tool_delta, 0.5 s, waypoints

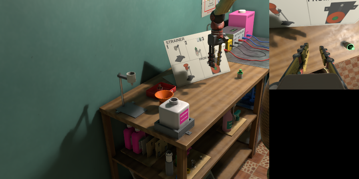R 434 625 1531, 0 100 -1, 91 1 42, 36. Base. Camera 761, -4 45 89, 100 9 0

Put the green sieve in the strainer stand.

R471674530499500529500 B500500500
